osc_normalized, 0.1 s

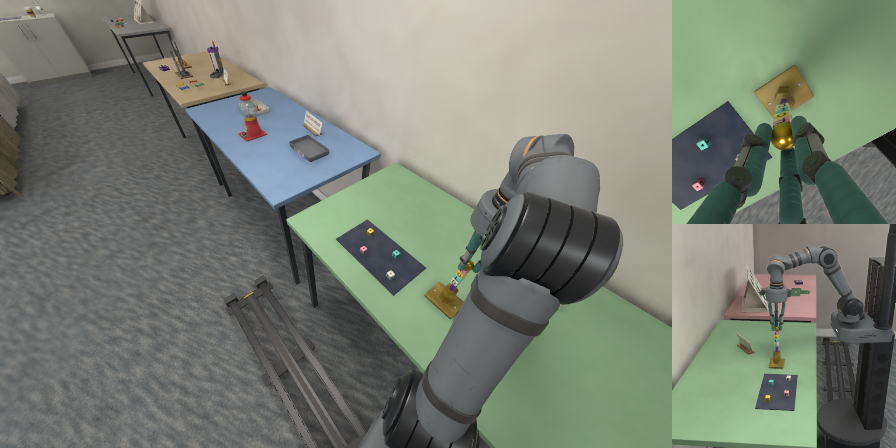R 484 207 202, 0 0 -100, -2 -100 0, 24. Base. Camera -1 221 732, 51 45 -74, 66 -75 0

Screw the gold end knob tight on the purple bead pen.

[0.000, 0.000, 0.000, -0.004, 0.004, -0.025, 0.46, 0.000, 0.000, 0.000]
